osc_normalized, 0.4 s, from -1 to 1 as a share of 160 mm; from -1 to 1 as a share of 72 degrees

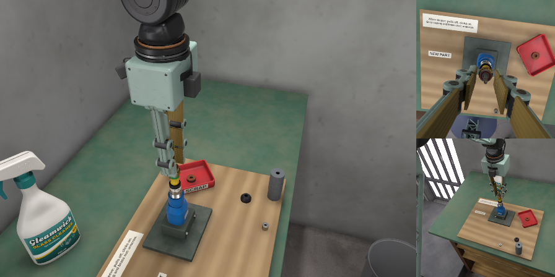R 795 -18 257, 0 0 -100, 0 -100 0, 33. Camera 555 454 727, 25 -74 -62, -95 -32 0

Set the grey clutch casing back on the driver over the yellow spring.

[-0.019, -0.003, 0.004, 0.000, 0.000, 0.000, 0.45]
